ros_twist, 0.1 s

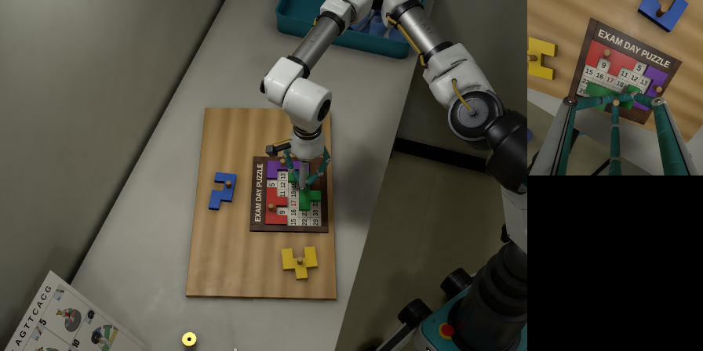R 316 -429 865, -1 -1 -100, -70 -72 2, 7, tips 0 -8 198, 9 6 199, -9 6 199. Camera 889 252 2166, -32 -48 -82, -82 58 -1

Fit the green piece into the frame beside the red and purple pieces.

twist: {linear: {x: 0.005, y: 0.000, z: -0.021}, angular: {x: 0.00, y: 0.00, z: 0.00}}
gripper: {position: 0.006}
thumb: {thumb_x: 0.000, thumb_y: 0.000, thumb_z: 0.000}
index: {index_x: 0.000, index_y: 0.000, index_z: 0.000}
middle: {middle_x: 0.000, middle_y: 0.000, middle_z: 0.000}
